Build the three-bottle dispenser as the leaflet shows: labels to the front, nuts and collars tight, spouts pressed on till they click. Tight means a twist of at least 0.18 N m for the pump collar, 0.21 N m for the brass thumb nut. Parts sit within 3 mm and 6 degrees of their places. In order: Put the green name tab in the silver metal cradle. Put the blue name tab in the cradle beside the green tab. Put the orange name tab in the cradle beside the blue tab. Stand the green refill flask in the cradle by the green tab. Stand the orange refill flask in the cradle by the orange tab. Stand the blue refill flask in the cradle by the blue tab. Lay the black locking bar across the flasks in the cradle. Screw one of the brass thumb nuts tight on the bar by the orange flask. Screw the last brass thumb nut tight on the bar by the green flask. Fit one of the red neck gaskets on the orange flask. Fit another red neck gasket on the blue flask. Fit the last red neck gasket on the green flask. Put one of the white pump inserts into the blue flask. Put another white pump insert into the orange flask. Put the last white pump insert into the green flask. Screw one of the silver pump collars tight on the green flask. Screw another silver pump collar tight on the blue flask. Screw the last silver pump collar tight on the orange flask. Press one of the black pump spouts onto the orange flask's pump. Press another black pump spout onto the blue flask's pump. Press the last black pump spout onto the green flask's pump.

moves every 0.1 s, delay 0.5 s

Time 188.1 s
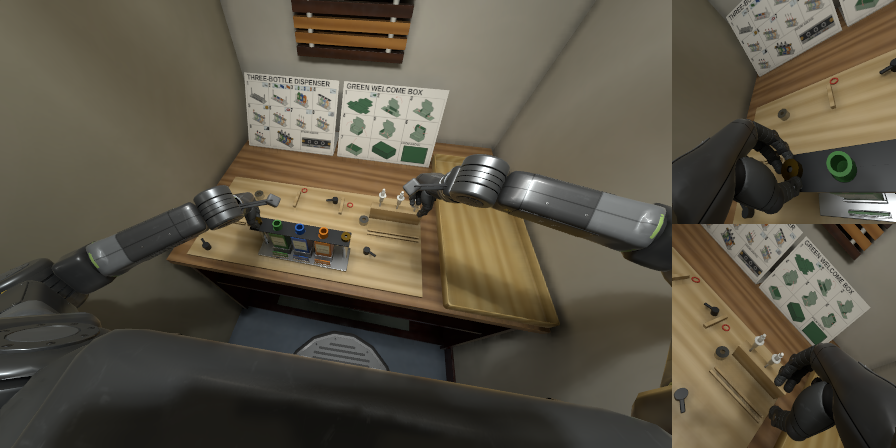C555 R555615342500600500495500600024t514528624i524566625m506567625r490541566l478539559e623562273 L440635344499600500523500403017t520469624i524433625m505441624r490457556l478458551e381589275

L503498500500493499500t500501500i500499500m500499500
L504498500500492499500t500502500i500499500m500498500
L503493500500494500500t500502500i500498500m500498500
L503488500t500504500i500496500m500495500
L502484500t498505500m501492499r500502503l500500503
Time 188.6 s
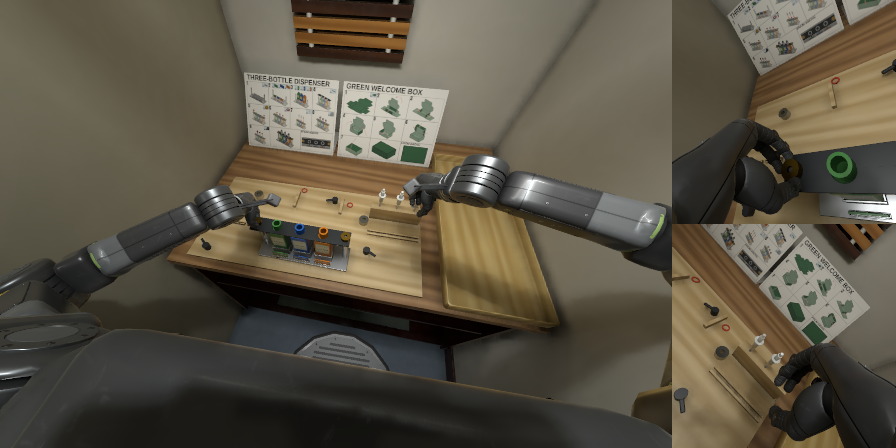C555 R555615342500600500495500600024t514528624i524566625m506567625r490541566l478539559e623562274 L440635345499600500526500404018t520469624i524432626m505440624r490457556l478458551e382590275

L500485499t497504500i500499500m501492500r500502507l500501504
L499489499t496503500i499502499m501496500r500502506l501503504
Li499502500m501499501r500500502l501502504
Lr500500502l500500503
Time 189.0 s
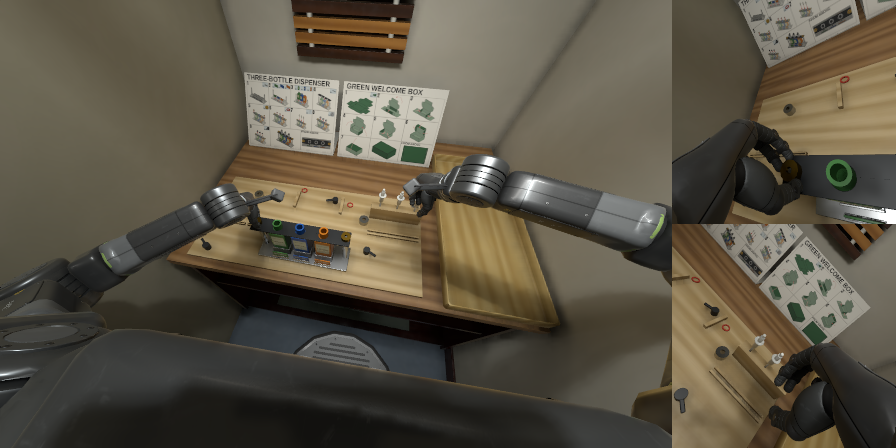C555 R555615342500600500495500600024t514528624i524566625m506567625r490541566l478539559e623562273 L441633345500600500535500406024t520472624i524430626m505436625r490457556l478458551e384591277

Lr500500502l500500503
hold
Li500499500r500500501
Lt499506501i499492501m499507496
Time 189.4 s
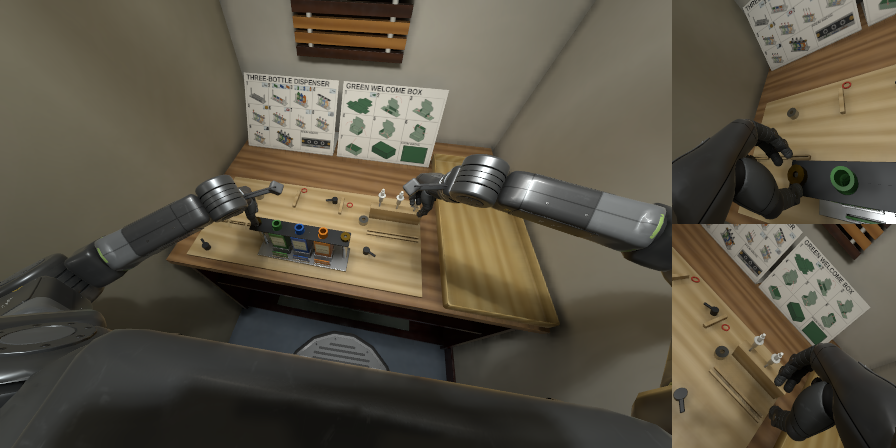C555 R555615342500600500495500600024t514528624i524566625m506567625r490541566l478539559e623562273 L441629345500600500535500406033t516476624i524429625m506429625r490460562l479460556e384590278

Lt499518502i497480501m499519482r500500501
Lt499528500i494472499m500527462
Lt500528498i494477498m500516460r500500501
Li495485497m501505474r500500501
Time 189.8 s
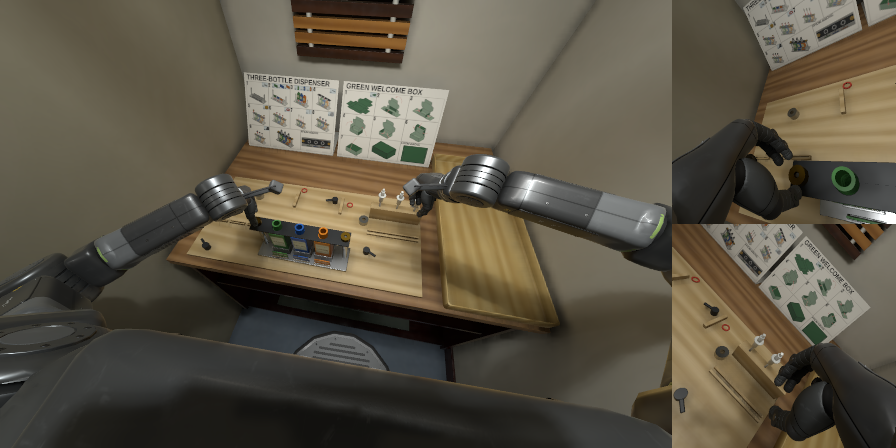C555 R555615342500600500495500600024t514528624i524566625m506567625r490541566l478539559e623562273 L441629345500600500535500406033t516477624i523429626m506429625r490460564l478461559e384590278

Lm501501490
Lm501501494
Lm500501495
hold
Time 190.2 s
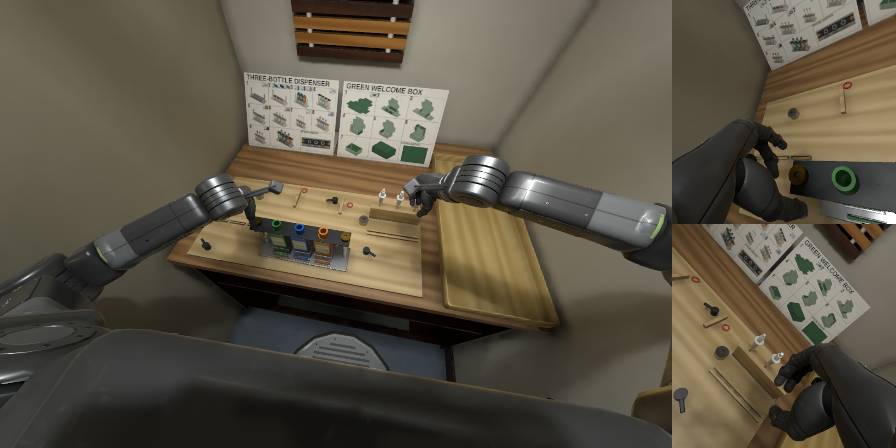C555 R555615342500600500495500600024t514528624i524566625m506567625r490541566l478539559e623562273 L441629345500600500535500406061t515504625i518401626m505456588r490460565l478461559e384590278

hold
hold
L506495502500501500500t500490501i499505501
L513492507t500485501i499511501
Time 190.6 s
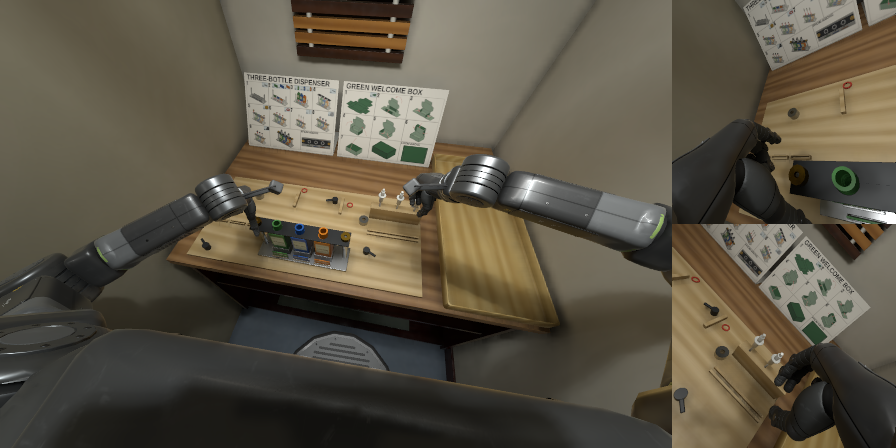C555 R555615342500600500495500600024t514528624i524566625m506567625r490541566l478539559e623562273 L441629345500600500535500406071t515512623i515396624m506456575r490460566l479461559e384590278

L525498514500503500500t500486498i500512500
L536508521500504500500t500489493i500508499
L544517526500505500500t500488485i500508490
L549521529500506500500t501490486i501512483
L549523528500506500500t501490489i501511484e543514525
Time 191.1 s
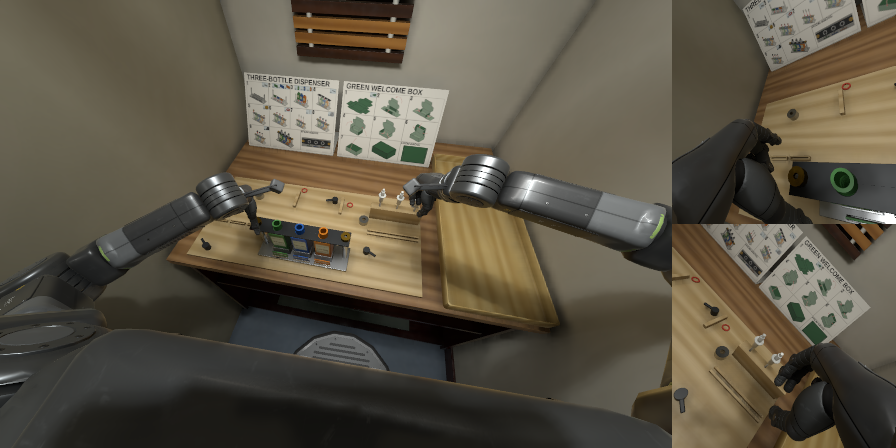C555 R555615342500600500495500600024t514528624i524566625m506567625r490541566l478539559e623562274 L443627346500600500534500406059t515503624i515402626m506456574r490460566l479461559e386592280

L549524528501506500500t502490495i502510491e543511523
L549524528501506500500t501492498i501509498e545509521
L549524528501506499500i501505500e547507519
L549524529501506499500t500499500i501504500e548504517
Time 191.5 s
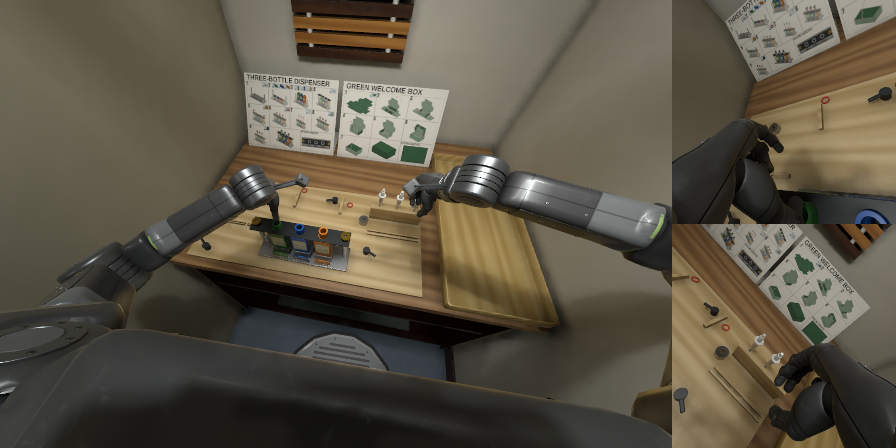C555 R555615342500600500495500600024t514528624i524566625m506567625r490541566l478539559e622562273 L460633356500600499528499404034t515486611i515418616m506456574r490460566l479461559e401600290

L550525529501506499500i500502500e551501516
L549524529501505500500e553497515
L549524529501505500500i500501500
L544523526501505499500t500497499i501504499m500500498r500500499l500500499
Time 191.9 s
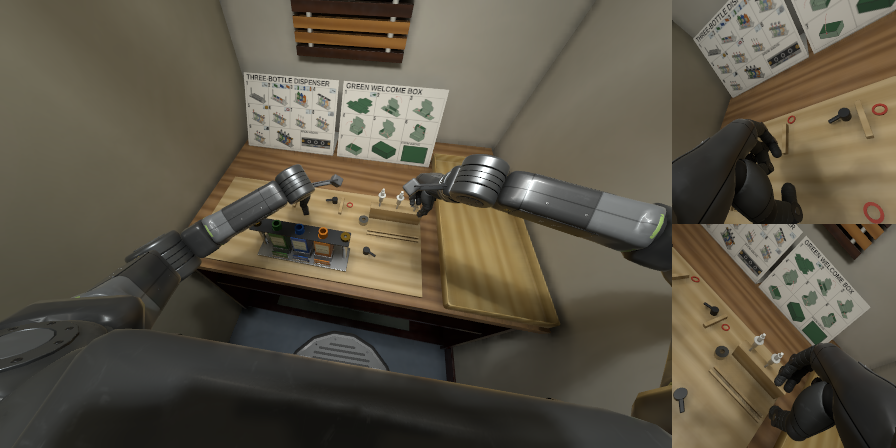C555 R555615342500600500495500600024t514528624i524566625m506567625r490541566l478539559e622562273 L480643368500600499519499402019t517476606i517430608m506456574r490460566l479461559e419603299

L537522522501505499500t500499500i500501500m501500500r500500501l500500501
L526519515t500499500i500499500m500500501
L515515509502502499500r500500501
L505509504
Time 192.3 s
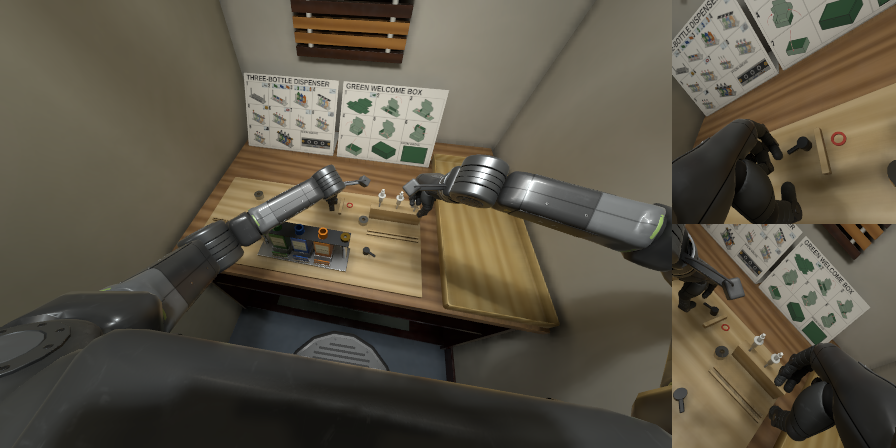C555 R555616342500600500495500600024t514528624i524566625m506567625r490541566l478539559e622562273 L501654380499600499512499401018t517477606i517431608m506456574r490460566l479461559e442602306

L500503501
hold
L499499499500500500500
L499499499
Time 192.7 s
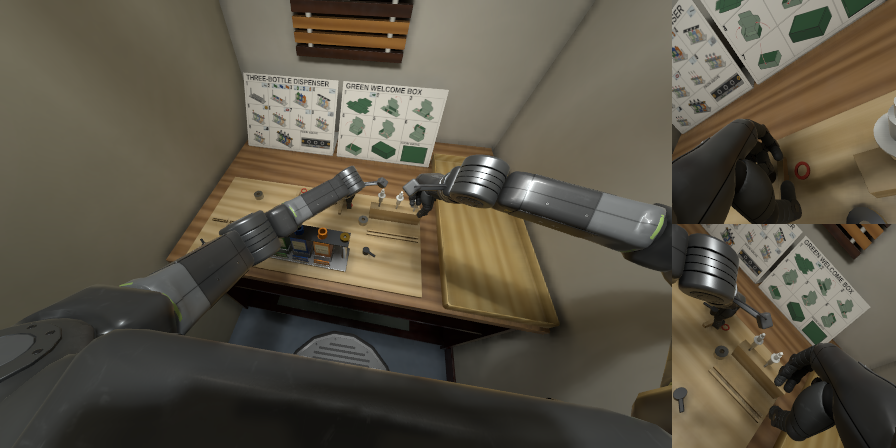C555 R554616341500600500495500600024t514528624i524566625m506567625r490541566l478539559e622562273 L513662387500600499506499400016t517475606i517432607m506456574r490460567l478461560e458599307

hold
hold
hold
L497499500
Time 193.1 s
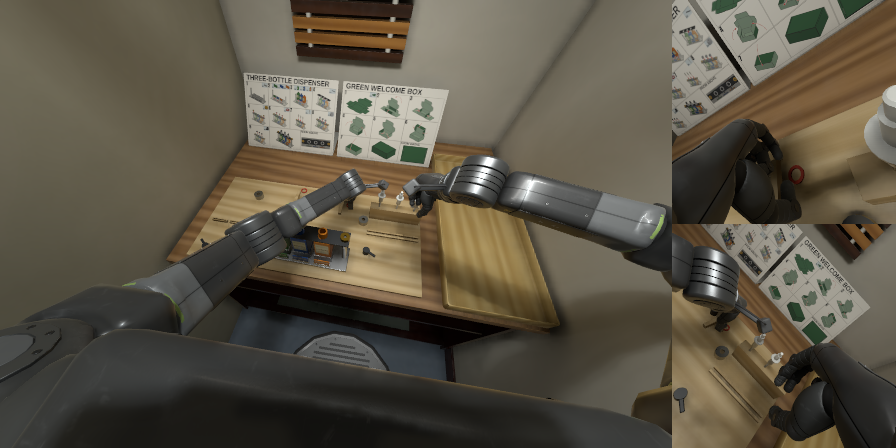C555 R554615342500600500494500600024t514528624i524566625m506567625r490541566l478539559e622562273 L513663388500600500506500400016t517475606i517431607m506456574r490460567l478461560e459599307

hold
hold
hold
L499500499
L500508499
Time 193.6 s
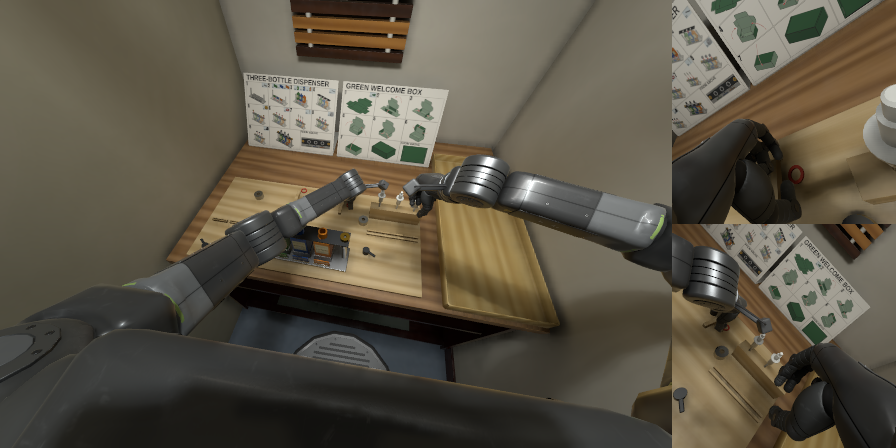C555 R554616342500600500495500600024t514528624i524566625m506567625r490541566l478539559e622562273 L513664388500600500506500400016t517475606i517431607m506456574r490460567l478461560e459599307

L500516499
L500517499
L499513500
L499507500
L498502499t500498500i500503500
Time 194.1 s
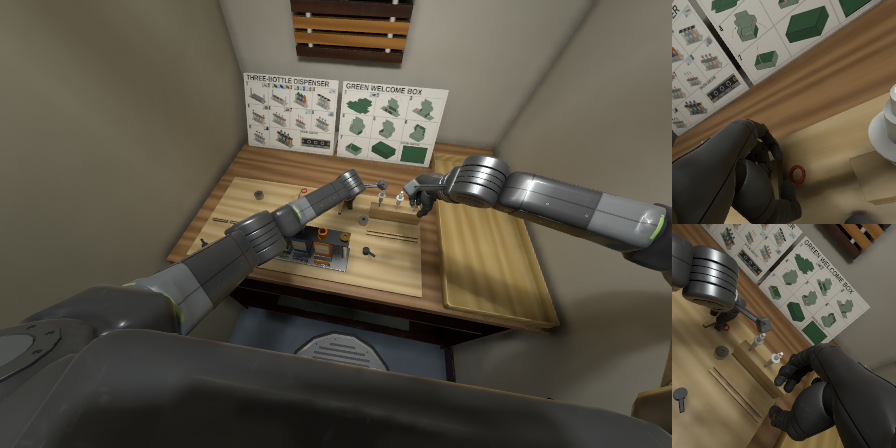C555 R554616342500600500495500600024t514528624i524566625m506567625r490541566l478539559e622562273 L513665388500600500506500400016t517475606i517431607m506456574r490460567l478461560e460599307

Lt500495500i500504500
L499500499i500505500
Li500505500
Lt501498500
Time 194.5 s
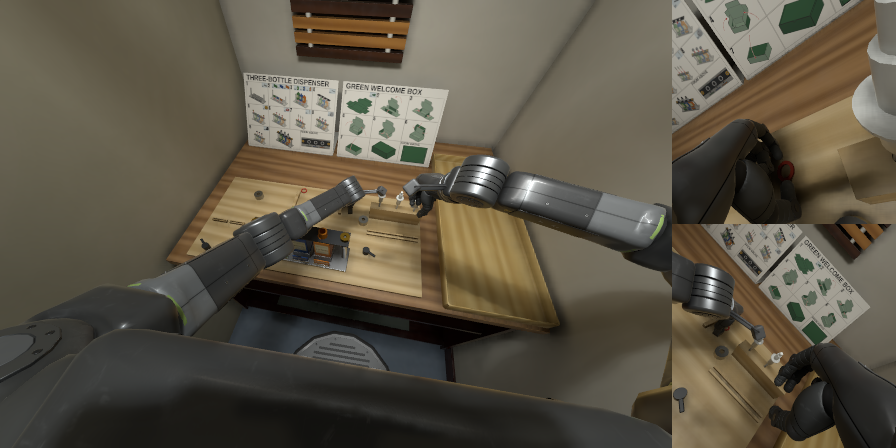C555 R554616342500600500495500600024t514528624i524566625m506567625r490541566l478539559e622562273 L513671388500600500506500400016t517475606i517432607m506456574r490460567l478461560e464599306

Lt500502500i500501500r500500499l501500499
L499500498t500500499i500502499m500500497r500500497l501500498
Lt500498499i500504499l501500497
Li501504499m500500497r500500497
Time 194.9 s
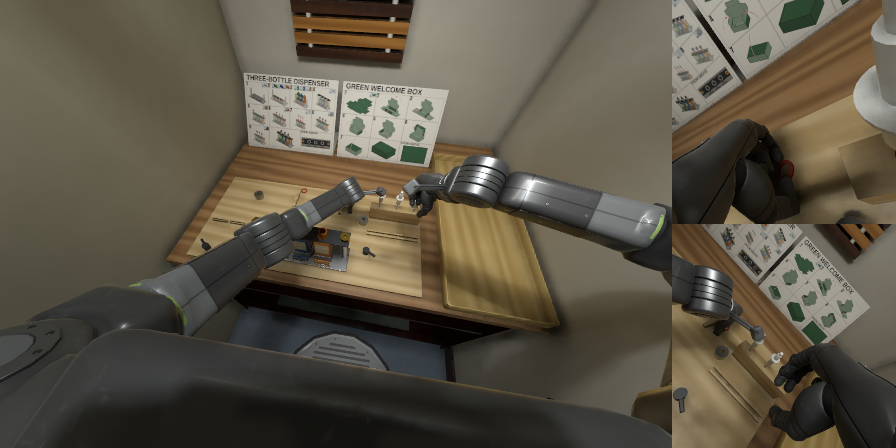C555 R554616342500600500495500600024t514528624i524566625m506567625r490541566l478539559e622562273 L513671388500600500506500400010t517471606i518436607m506457574r490460567l478461560e464598306

Lm500500497r500500497l500500497
L499500499t501497499m500500497r500500497
Lm500500497r500500497l500500498
Li500503500m500500497l500499498
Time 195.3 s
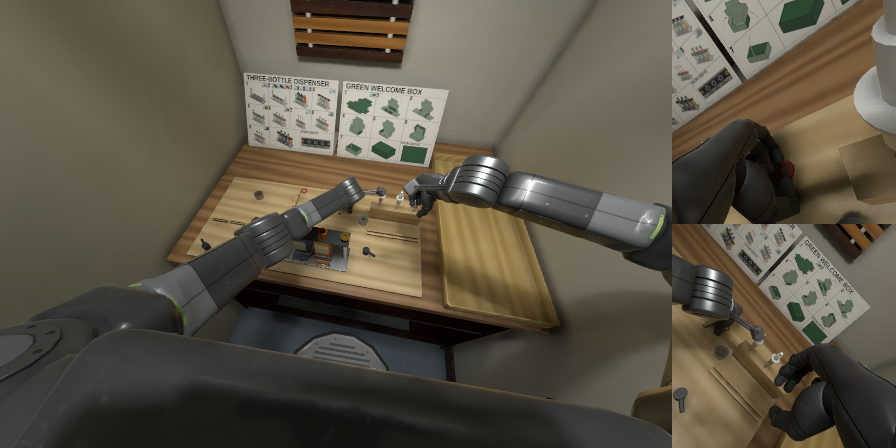C555 R554616342500600500494500600024t514528624i524566625m506567625r490541566l478539559e622562273 L513671388500600500506500400009t517471606i518437607m506456572r490460564l479461558e464599306

Lm500500497r500499498
Lm500499498
Lt500498500i501503500l500499499
Lr499499499
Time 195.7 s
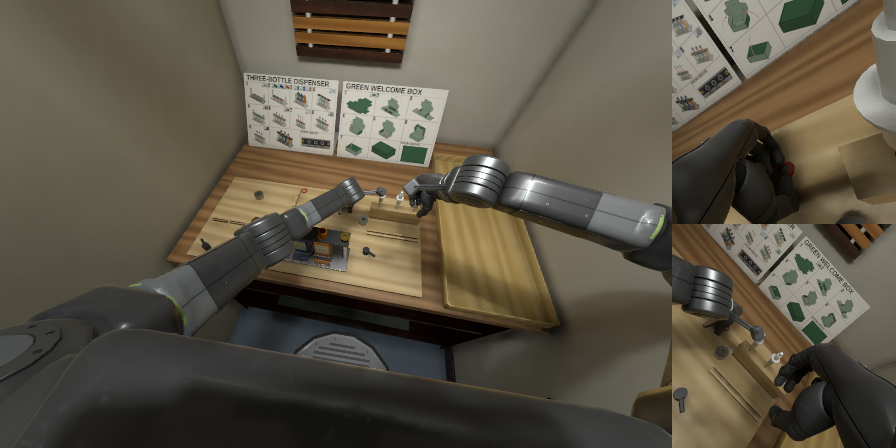C555 R554616342500600500495500600024t514528624i524566625m506567625r490541566l478539559e622562273 L513671388500600500506500400006t518469606i518439607m506456568r490460561l479461555e464599306

L499501498t500498499
Lt500497499i500504499
hold
L499499498
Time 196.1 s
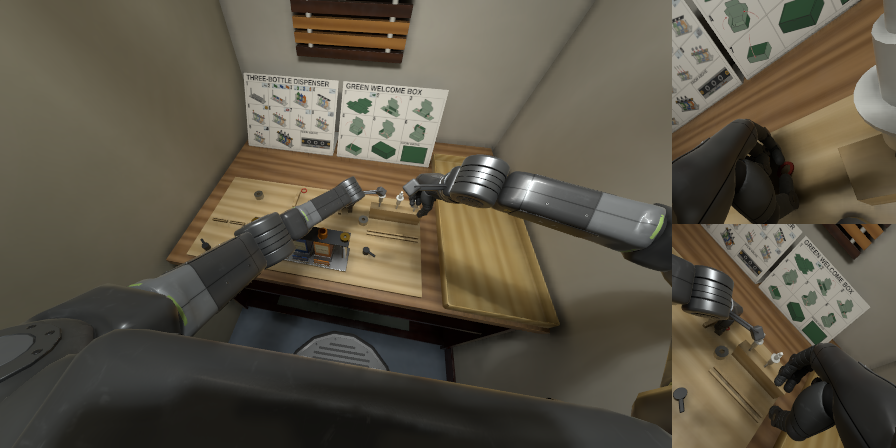C555 R555616342500600500495500600024t514528624i524566625m506567625r490541566l478539559e622562273 L513671388500600500506500400005t518468606i518439607m506456566r490459559l479459553e464599306

L499497498
L499492499e494498504
L499486499e490496506
L497477496500502500500e480499505
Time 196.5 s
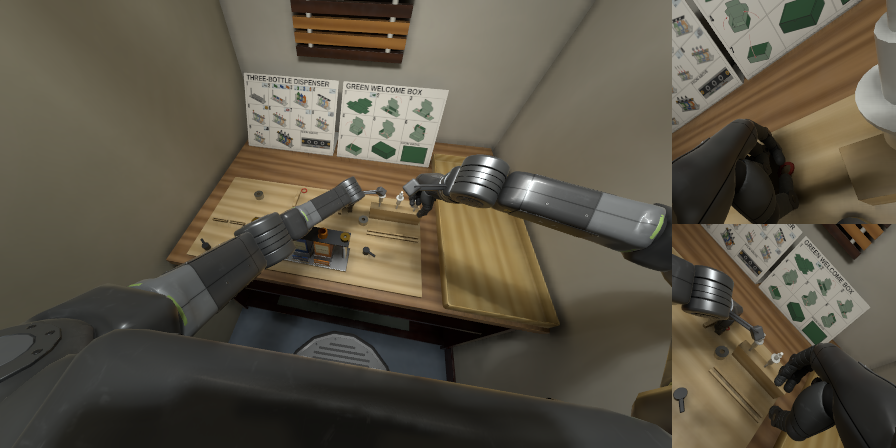C555 R554616342500600500495500600024t514528624i524566625m506567625r490541566l478539559e622562273 L513671388500600500506500400005t518467606i518440607m506455565r490458558l478459553e464599306

L494466488500506500500e464503504
L489459477500512500500e449505502
L485457466500519500500e442507496
L482460458499523500500e442505491
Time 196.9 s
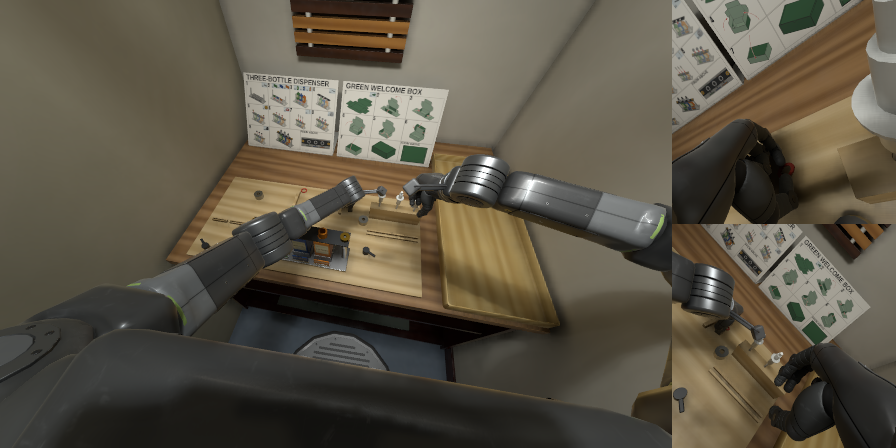C555 R554615341500600500494500600024t514528624i524566625m506567625r490541566l478539559e622562273 L513668388500600500506500400004t518467606i518441607m506456565r490458558l478459553e461598307

L480462453499526500500e441500490
L479464452499527500500e443493491
L478465450499528500500e444488491
L479467449499528500500
